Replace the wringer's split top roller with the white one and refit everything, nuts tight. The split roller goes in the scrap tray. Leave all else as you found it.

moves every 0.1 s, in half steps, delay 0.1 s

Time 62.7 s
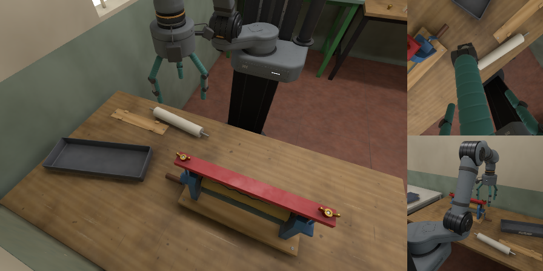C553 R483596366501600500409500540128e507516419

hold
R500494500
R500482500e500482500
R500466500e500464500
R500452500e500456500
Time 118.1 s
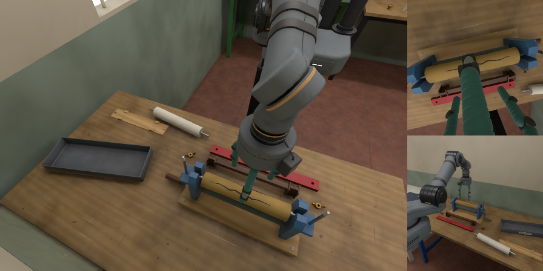C553 R529617304500600500401500488098e541526360

hold
R499504498500500500490
R501518497
R501536497
R500558500
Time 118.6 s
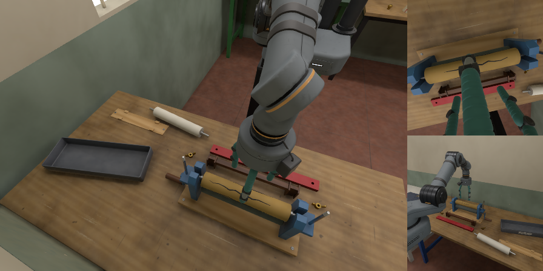C553 R529619304500600500401500488093e541527359

R500570500e493540490
R500564500
R500550500
R500536500
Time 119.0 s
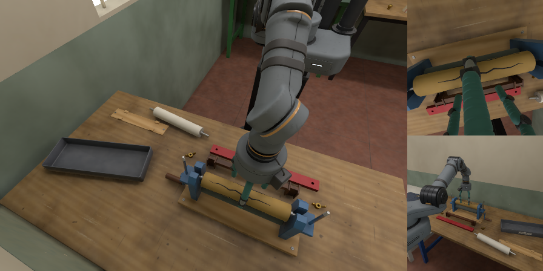C553 R529632304500600500401500488088e540535357

R500524500500502500460
R500512500500500500460
R500504500500500500460
R500500500500500500460
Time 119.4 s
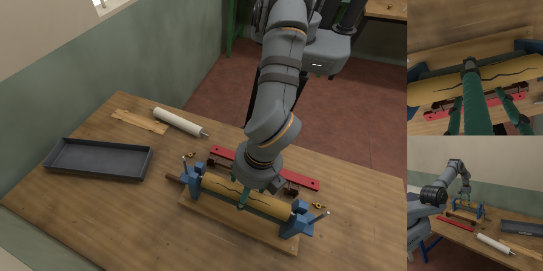C553 R529638304500600500401500488082e540538355

R500500500500500500460
R500500500500500500490
R500500500500500500490
R500500500500500500490
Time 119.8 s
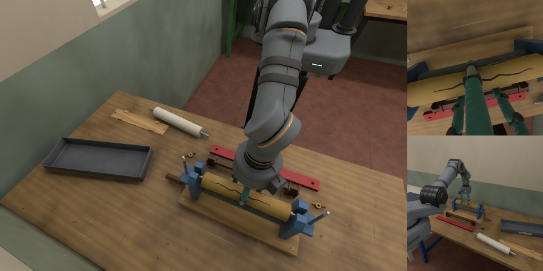C553 R529638304500600500401500489068e540538355

hold
hold
R500484500
R500466500
R499446498
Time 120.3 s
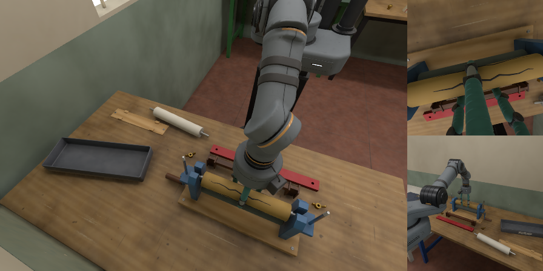C553 R529638304500600501401500489068e540537356

R500430500
R500420500
R500418500
R500416500
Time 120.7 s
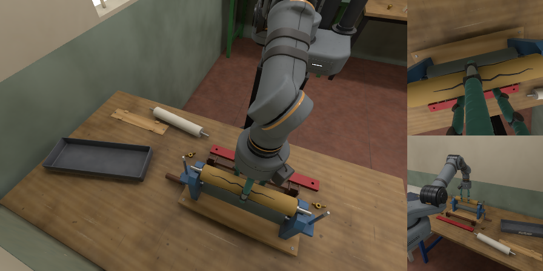C553 R529624304500600501401500489068e541530358

R502416499
R500434500
R500456500
R500476500
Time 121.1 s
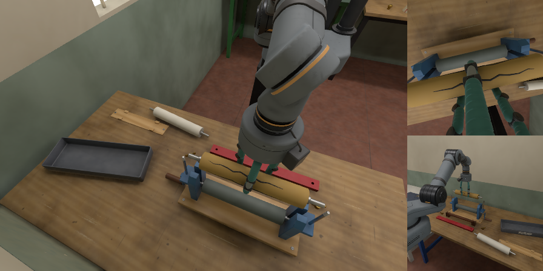C553 R529608304500600500401500489068e542523360

hold
hold
hold
B500497500
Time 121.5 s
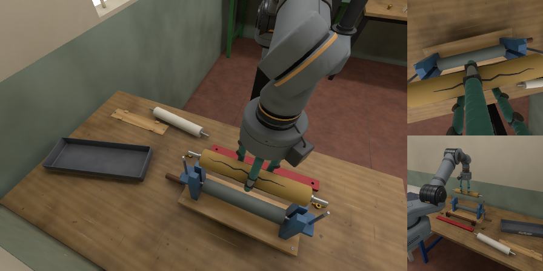C553 R529606304500600501401500489068e542523360

R498496501498500501500 B501488500
B501475500
B500462499
B500452499
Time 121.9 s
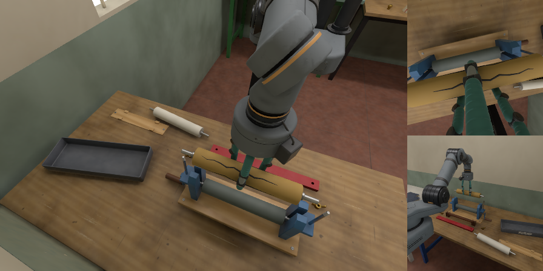C553 R523606306499600501401499488068e538523362

B500445499
B500440500
R503494501 B500439500
B501441499
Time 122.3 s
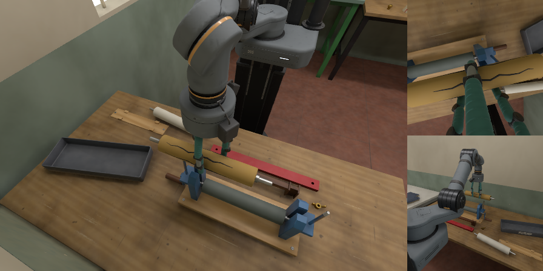C553 R499606317500600500401500489068e516523372

B501445499
B500452499
B500461500
B500473500
